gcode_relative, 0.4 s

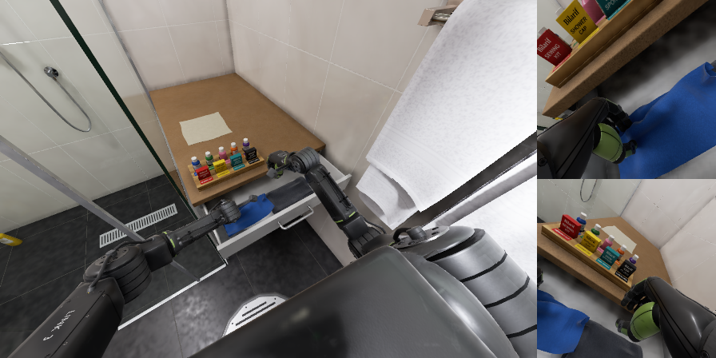R 525 -261 896, 17 3 -98, 98 9 17, 23, tips 15 28 124, 21 66 125, 4 66 125, -13 66 122, -27 68 109. L 507 -48 718, -6 -4 -100, -99 -14 7, 24, tips 15 -27 124, 21 -67 125, 4 -65 125, -13 -63 122, -28 -67 109. Base. Head -25 50. Camera 93 -35 1439, 58 -27 -77, -42 -91 0

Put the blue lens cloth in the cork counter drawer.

T1 G91 G1 X0.0 Y0.0 Z0.0 A0.0 B0.0 C0.0 S22.8
T2 G91 G1 X-0.1 Y-0.4 Z-0.3 A0.0 B0.0 C0.0 S13.1
T2 M100 (thumb) 0.1 -2.4 0.1
T2 M100 (index) 0.0 2.6 0.0
T2 M100 (middle) 0.0 5.9 0.0
T2 M100 (ring) 0.0 7.2 -0.2
T2 M100 (little) -0.1 5.5 0.0
